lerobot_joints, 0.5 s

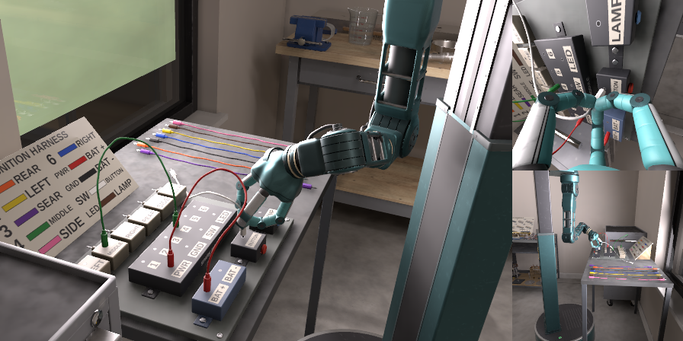R joints -52 -14 123 -63 -102 -78, 353 95 874, 48 -4 -87, -43 86 -28, 1, tips 0 -11 138, 4 2 135, -10 6 138. Torso joints 711. Base. Camera 434 888 1397, -11 -88 -46, -99 9 6
{"j1.pos": -51.6, "j2.pos": -13.9, "j3.pos": 122.5, "j4.pos": -63.0, "j5.pos": -102.1, "j6.pos": -77.9, "grip.pos": 1, "thumb_x.pos": 0.0, "thumb_y.pos": -10.8, "thumb_z.pos": 137.7, "index_x.pos": 3.6, "index_y.pos": 2.1, "index_z.pos": 135.1, "middle_x.pos": -9.7, "middle_y.pos": 5.6, "middle_z.pos": 137.7, "t1.pos": 711.0, "forward.pos": 0.0, "left.pos": 0.0, "turn_left.pos": 0.0}

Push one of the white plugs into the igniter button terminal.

{"j1.pos": -51.4, "j2.pos": -14.1, "j3.pos": 118.8, "j4.pos": -62.1, "j5.pos": -100.3, "j6.pos": -74.6, "grip.pos": 0, "thumb_x.pos": 0.0, "thumb_y.pos": 2.6, "thumb_z.pos": 127.7, "index_x.pos": -9.9, "index_y.pos": -5.9, "index_z.pos": 123.6, "middle_x.pos": 6.8, "middle_y.pos": -3.9, "middle_z.pos": 123.2, "t1.pos": 710.7, "forward.pos": 0.1, "left.pos": 0.0, "turn_left.pos": 0.0}
